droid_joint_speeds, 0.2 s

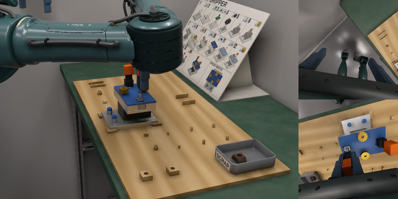R joints 97 71 -91 114 -86 94 -101, 402 -323 133, 1 0 -100, 58 82 0, 17. L joints 116 35 -98 87 -70 98 -128, 490 169 255, 0 0 -100, 0 -100 0, 110. Torso joints 328. Base. Camera -336 -853 484, 75 52 -40, 57 -82 1

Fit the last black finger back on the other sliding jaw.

[-0.12, 0.04, -0.05, 0.12, -0.10, -0.13, 0.07, 0.91, 0.00, 0.00, 0.00, 0.00, 0.00, 0.00, 0.00, 0.00, 0.000, 0.000, 0.000, 0.00]
